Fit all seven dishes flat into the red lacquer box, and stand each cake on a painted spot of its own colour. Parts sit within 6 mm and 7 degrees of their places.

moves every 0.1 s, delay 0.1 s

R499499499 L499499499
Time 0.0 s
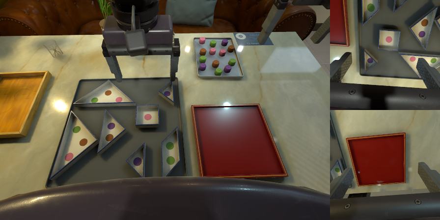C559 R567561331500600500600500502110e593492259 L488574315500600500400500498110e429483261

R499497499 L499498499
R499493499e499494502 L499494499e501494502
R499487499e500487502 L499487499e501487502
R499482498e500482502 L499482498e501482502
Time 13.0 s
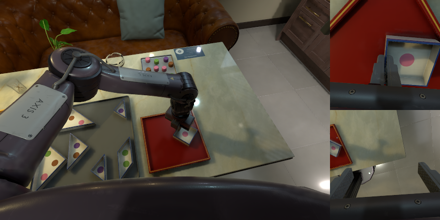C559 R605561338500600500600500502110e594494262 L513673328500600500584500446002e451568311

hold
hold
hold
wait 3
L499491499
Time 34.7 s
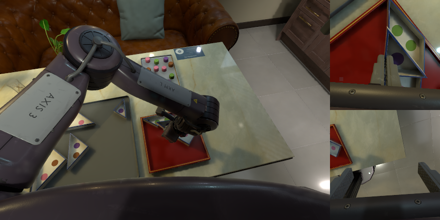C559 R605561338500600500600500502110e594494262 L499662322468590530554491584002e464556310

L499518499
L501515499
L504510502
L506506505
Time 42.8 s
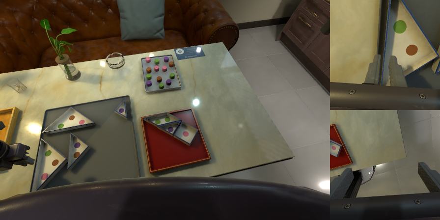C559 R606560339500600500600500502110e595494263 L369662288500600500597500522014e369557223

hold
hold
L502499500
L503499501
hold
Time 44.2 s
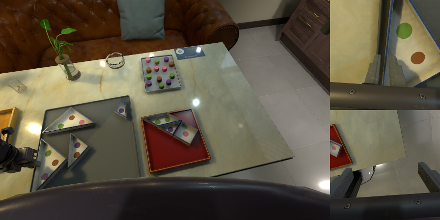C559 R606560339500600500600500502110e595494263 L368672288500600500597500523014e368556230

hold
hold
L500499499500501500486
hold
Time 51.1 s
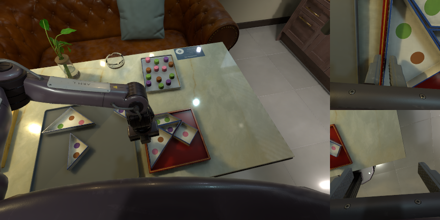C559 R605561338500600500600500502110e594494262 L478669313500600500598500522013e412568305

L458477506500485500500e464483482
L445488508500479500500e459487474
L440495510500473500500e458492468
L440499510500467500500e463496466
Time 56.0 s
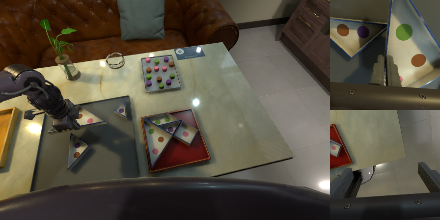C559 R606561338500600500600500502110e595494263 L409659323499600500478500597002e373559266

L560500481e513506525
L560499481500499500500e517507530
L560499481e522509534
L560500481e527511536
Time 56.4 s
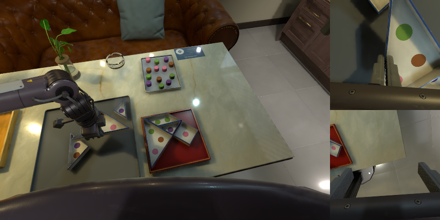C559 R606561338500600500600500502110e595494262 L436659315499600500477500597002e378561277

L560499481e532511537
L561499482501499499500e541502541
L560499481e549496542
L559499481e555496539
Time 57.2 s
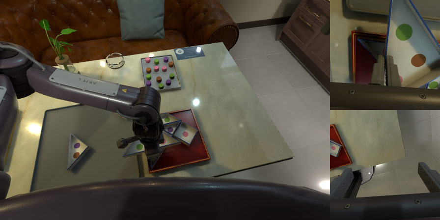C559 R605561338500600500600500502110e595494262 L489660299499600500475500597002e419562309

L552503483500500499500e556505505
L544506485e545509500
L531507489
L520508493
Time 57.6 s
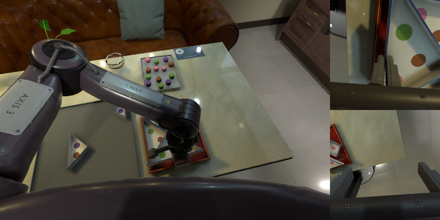C559 R605561338500600500600500502110e594494262 L511662292499600499475500597002e444564312

L510505496
hold
hold
hold
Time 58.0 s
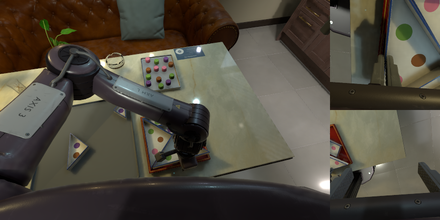C559 R605561338500600500600500502110e594494262 L515664291500600500475500597002e451566312

hold
hold
hold
L498499499
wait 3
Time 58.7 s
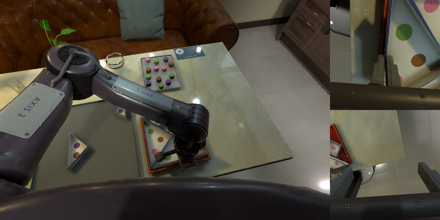C559 R605561338500600500600500502110e594494262 L514664291500600500475500597002e450566312

L499508500501499500500
L499517500
L499517499
L498515499
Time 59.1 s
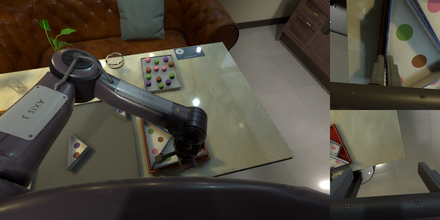C559 R605561338500600500600500502110e594494262 L515669291500600501474499597003e451568311

L498512499
L497508499
hold
L496505500
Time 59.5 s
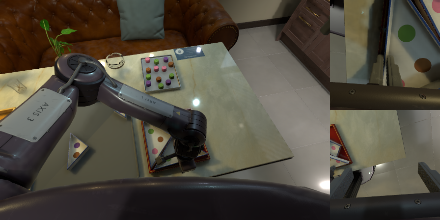C559 R605561339500600500600500502110e594494263 L515672291499600501474499597005e452571311

hold
hold
L496500500
L496496500499500499500
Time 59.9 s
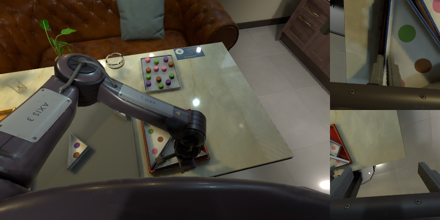C559 R605561339500600500600500502110e594494263 L515672291500600501474499597005e452571311

L496489499
L495485498499501501500
L495486497499502501500
L496489497499503500500
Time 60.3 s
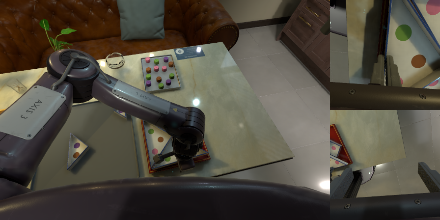C559 R605561338500600500600500502110e594494262 L514667291501600500476500597002e449569311

L496493498
hold
L499499500
hold
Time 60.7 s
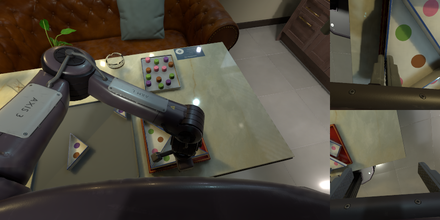C559 R605561338500600500600500502110e594494262 L512665290501600499478501597002e448567312

L500500499501500501500
L500507499501500504500
L501513499500501507500
L501515499e518505496
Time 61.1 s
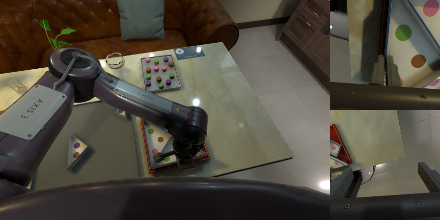C559 R605561338500600500600500502110e594494262 L513668291496600499478500598002e451568311

L500513499
L498509499
L497505499
L498502498500500500500
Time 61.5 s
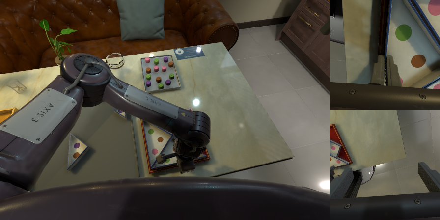C559 R605561338500600500600500502110e594494262 L513673290493600499479499598002e455570310

hold
hold
L499501499500500500511
hold
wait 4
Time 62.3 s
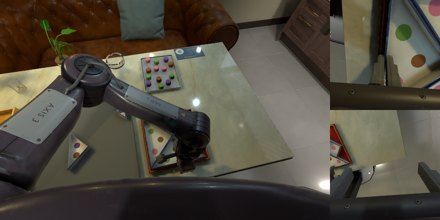C559 R605561338500600500600500502110e594494263 L513673291493600499479499598002e455571310

L499500499
hold
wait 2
L500490499501500496500
L499480500501500493500
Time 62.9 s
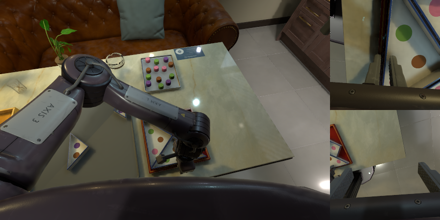C559 R605561338500600500600500502110e594494262 L513674290493600499479499598013e455571310

L488473502501501495500
L474471504500503498500
L458478508500506499500e457479503
L445488511500509500500e446480499
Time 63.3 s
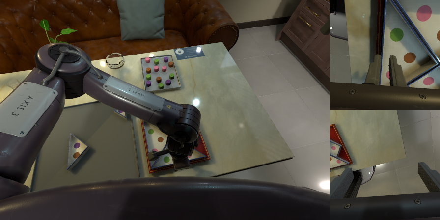C559 R605561338500600500600500502110e594494262 L507663292500600500481500598013e443565312

L438495511500512500500e441483492
L437498511500514500500e439484486
L437499512500515500500e440482480
L437500512500515500500
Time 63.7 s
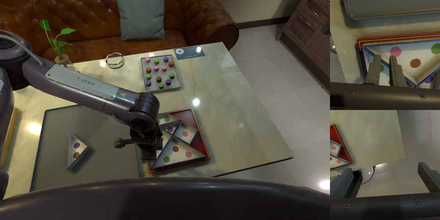C559 R605560338500600500600500502110e594494262 L482660297500600500498500600013e418556309

L437500511500516500500
L438500511500516501500e445497459
L438500512500516501500e447507451
L436500512500515500500e453506447
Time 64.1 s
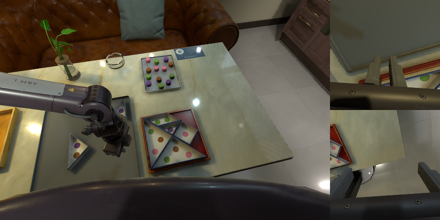C559 R606561338500600500600500502110e595494262 L455660303501600500522500598013e392551294

L436500512500515500500e462505447
L438500511500515501500
L443501510500513501500
L451502510501510500500e488506470
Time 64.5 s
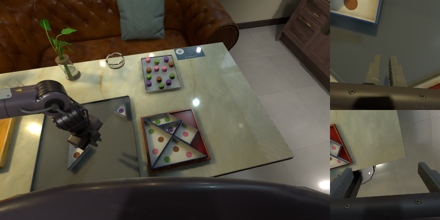C559 R606561338500600500600500502110e595494263 L427660308500600500543500590013e375554271

L462503508501507500500
L472504504500504501500
L486502502
L496501500
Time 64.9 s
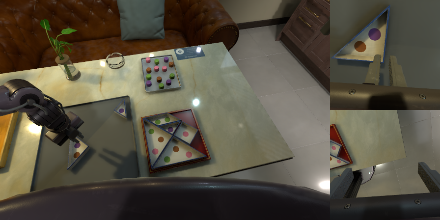C559 R606561338500600500600500502110e595494263 L409662312501600500553500585013e371555261

hold
hold
hold
hold
L501499499
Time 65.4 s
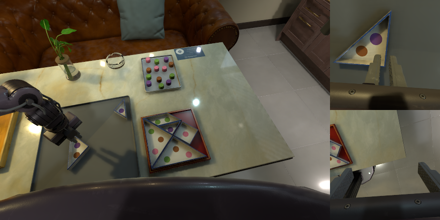C559 R606561338500600500600500502110e595494263 L408662312500600500553500585013e370555260

L502499499
hold
hold
hold
L500509500
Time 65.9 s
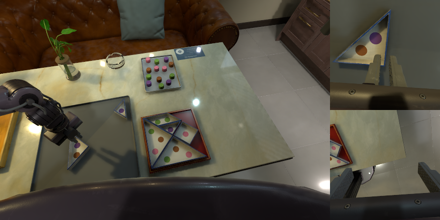C559 R606561338500600500600500502110e595494263 L408662312500600500553500585013e370555260

L499518501
L499521501
L500521500
L500517500
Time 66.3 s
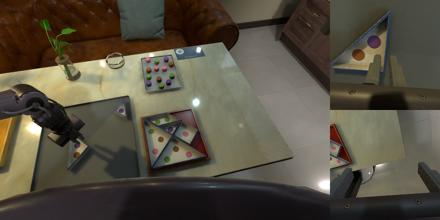C559 R606561338500600500600500502110e595494263 L408668313500600500553500585013e372557264

L500511499
L501505499501501499500
L500501499
L500499499500500500500
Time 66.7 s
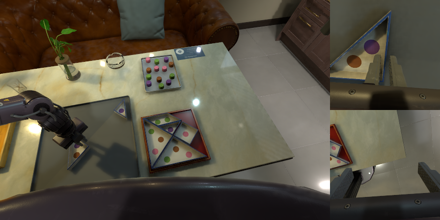C559 R606561338500600500600500502110e595494262 L408674313500600500554500584013e372559266

L500499499500499500486
hold
hold
hold
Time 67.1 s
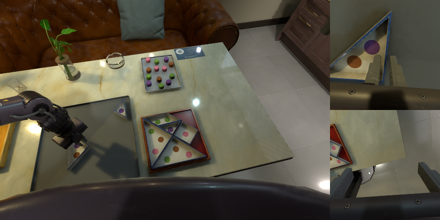C559 R606561338500600500600500502110e595494263 L408674313501600500553500585010e372559265

hold
hold
L500488499
L501478499
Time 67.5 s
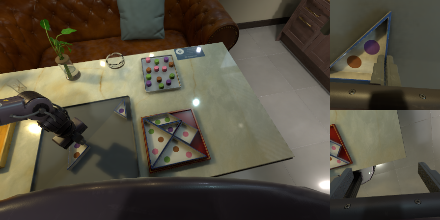C559 R606561338500600500600500502110e595494263 L408674313501600500553500585002e372559265

L505473500500499500500
L510473501500496500500
L517479503500491501500e502494509
L524487504499485501500e506495520
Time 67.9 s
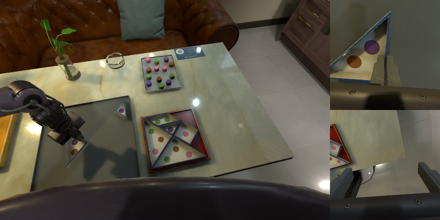C559 R606561338500600500600500502110e595494263 L411662314501600501549499587002e371556262

L528493505499478500500e510499524
L529496505500473500500e510502523
L529498504500469500500e511504523
L529498505500466500500e512503524
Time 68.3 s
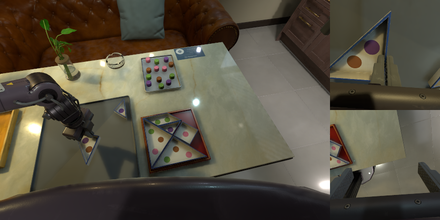C559 R606561338500600500600500502110e595494262 L423660316500600500515500599002e374555270

L528499505500465500500e515504525
L529499505500465500500e514505523
L529500504500466499500e516506522
L529499505500468499500
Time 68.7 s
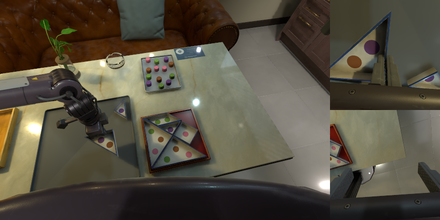C559 R606561338500600500600500502110e595494262 L436660318500600500463500593002e380558280

L528499505499473500500
L527499505499478500500
L526500504500485500500
L522500503500491500500
